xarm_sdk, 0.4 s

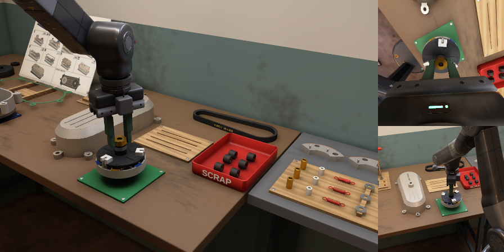R 490 -185 105, 0 0 -100, 62 -79 0, 31. Camera -243 -365 497, 90 3 -43, 4 -100 2
arm.set_servo_cartesian([490.3, -185.1, 105.3, 180.0, 0.0, 38.0])
arm.set_gripper_position(236)

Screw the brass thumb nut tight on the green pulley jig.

arm.set_servo_cartesian([490.3, -185.4, 105.8, 180.0, 0.0, 14.5])
arm.set_gripper_position(352)
